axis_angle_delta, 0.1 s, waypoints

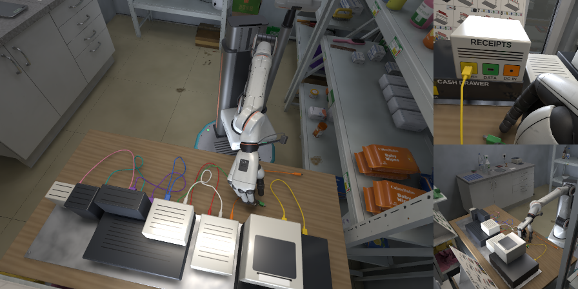R 617 -172 46, 31 34 -89, 73 -68 -1, 8, tips 21 46 177, 22 87 178, 9 62 106, -14 57 94, -30 55 85. Base. Camera 854 -434 810, -54 18 -82, 24 97 5

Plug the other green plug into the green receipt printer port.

position: 0.6 0.4 -2.3; rotation: -0.03 -0.57 -0.82 0.6; gripper: 0.9; thumb: 0.0 -0.1 0.0; index: 0.0 0.1 0.1; middle: 0.0 -0.1 0.0; ring: 0.0 0.0 0.0; little: 0.0 0.0 0.0
base: 0.0 0.0 0.0
